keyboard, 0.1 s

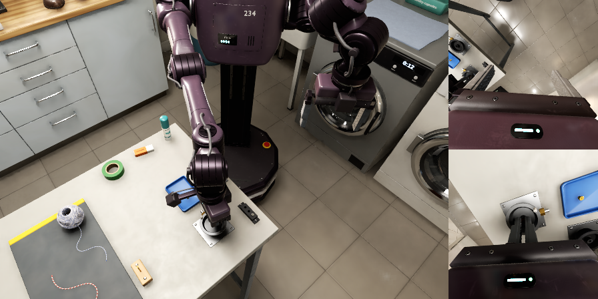R -25 722 335, 2 100 -7, -42 7 90, 6. L 246 507 476, 0 100 0, 100 0 -10, 110. Camera 763, 0 79 62, 100 0 0

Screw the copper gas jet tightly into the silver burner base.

R> e12 l1 x2
